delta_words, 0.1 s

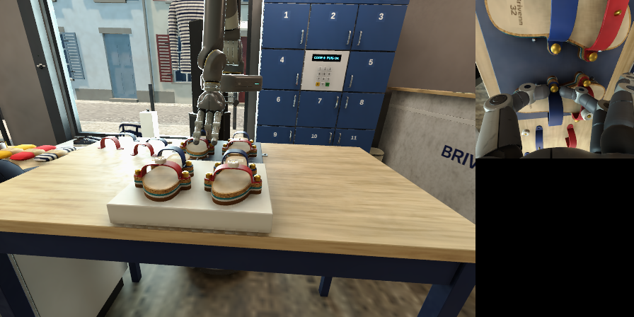R -94 232 809, -1 99 -14, -7 -14 -99, 16, tips 0 -21 158, 30 119 162, 0 18 160, -30 117 163. Base. Camera 284, 1 36 93, 100 -3 0

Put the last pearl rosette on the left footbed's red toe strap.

R open 1t500500500i500505496m500500500r500507495 B500500500
